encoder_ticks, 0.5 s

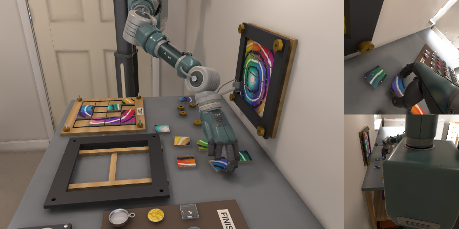R joints 64 78 -84 44 81 -39 33, 449 -777 20, 1 0 -100, 54 -84 0, 63, tips 15 8 124, 23 85 125, 6 85 125, -10 41 66, -21 39 60. Torso joints 665. Base. Camera 421 -1369 452, -16 87 -46, 98 19 2
2777,2938,1095,2546,2964,1603,2423,63,15,8,124,23,85,125,6,85,125,-10,41,66,-21,39,60,665,0,0,2048

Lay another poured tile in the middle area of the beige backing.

2763,2927,1095,2531,2975,1616,2419,61,15,10,124,23,84,125,6,84,125,-10,41,66,-21,39,60,665,0,0,2048
